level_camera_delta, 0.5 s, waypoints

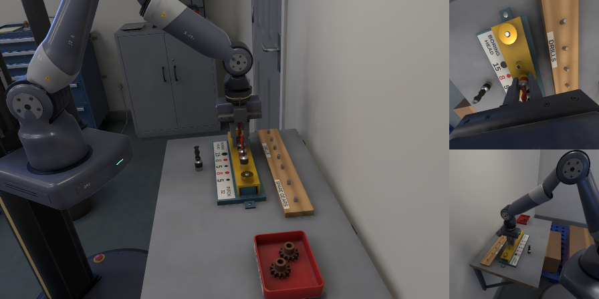R 13 433 789, -1 100 0, 100 1 7, 20. Base. Camera 502, -3 50 87, 100 7 0

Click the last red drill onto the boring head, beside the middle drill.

R499509500500500500480 B500500500
